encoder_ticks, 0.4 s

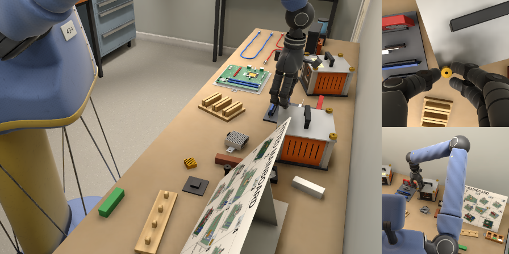R joints 124 16 -136 100 -50 26 -63, 797 -83 138, 0 0 -100, -61 -79 0, 15, tips 0 -19 175, 15 18 178, -15 18 177. Torso joints 648. Base. Camera 463 -979 662, 4 82 -57, 100 -4 1
3459,2233,500,3184,1476,2345,1335,15,0,-19,175,15,18,178,-15,18,177,648,0,0,2048

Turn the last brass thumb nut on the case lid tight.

3506,2187,414,3196,1584,2374,829,18,0,-20,176,15,19,178,-15,20,177,647,0,0,2048
